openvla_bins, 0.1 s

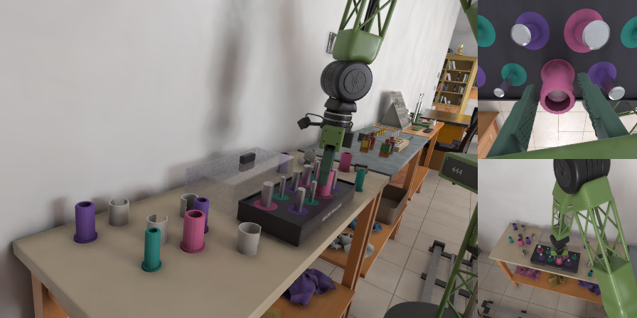R 212 51 780, -12 95 29, 37 -23 90, 52. Base. Camera 332, 11 -95 -29

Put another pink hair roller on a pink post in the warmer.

128 125 127 128 128 128 128 128 128 128
